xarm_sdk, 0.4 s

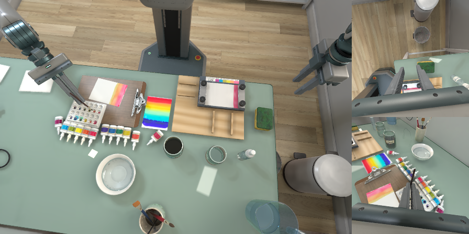R 625 -263 127, 48 48 -74, 71 -70 0, 5. L 496 543 178, 0 0 -100, 100 4 0, 40. Base. Camera 863 145 770, -31 -5 -95, -12 99 -1
right.set_servo_cartesian([624.8, -263.0, 127.0, 179.7, -42.5, 45.7])
right.set_gripper_position(31)
left.set_servo_cartesian([495.8, 543.2, 178.0, -179.9, 0.1, 92.0])
left.set_gripper_position(266)
base.move(0.0, 0.0, 0.0)

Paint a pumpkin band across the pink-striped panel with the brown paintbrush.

right.set_servo_cartesian([623.9, -263.5, 112.6, 179.7, -42.9, 45.7])
right.set_gripper_position(0)
left.set_servo_cartesian([495.7, 543.1, 178.0, -179.9, 0.2, 92.0])
